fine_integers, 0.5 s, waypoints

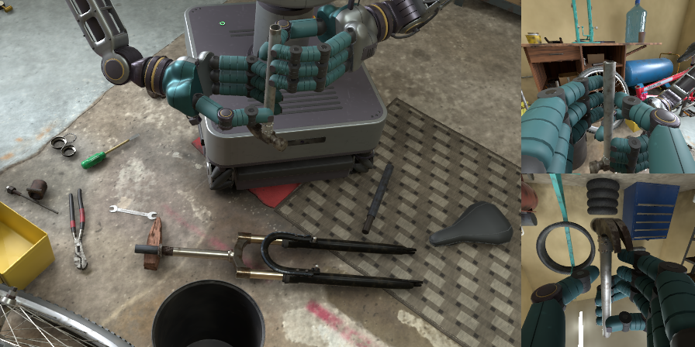R 494 -168 559, 52 86 3, -86 52 -1, 35, tips 0 -33 232, 37 30 235, 0 30 235, -37 31 235. L 498 -157 686, 35 -94 -1, -94 -35 -2, 16, tips 0 25 231, 37 -19 234, 0 -19 234, -37 -20 234. Camera 1372 -420 1402, -62 18 -76, 20 98 7
49360,-16798,55911,-7932,13865,7989,3473,0,-3297,23197,3685,3040,23479,0,3006,23475,-3685,3066,23479,49753,-15747,68570,14735,-10379,14732,1571,0,2457,23138,3685,-1908,23447,0,-1944,23448,-3685,-1998,23395

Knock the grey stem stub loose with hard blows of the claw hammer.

49269,-16706,54529,-6113,14468,6166,3480,0,-3336,23189,3685,3008,23468,0,3079,23485,-3685,3097,23489,49483,-15826,68672,16312,-8820,16378,78,0,519,22371,3685,-826,23055,0,-878,23068,-3685,-1108,23067
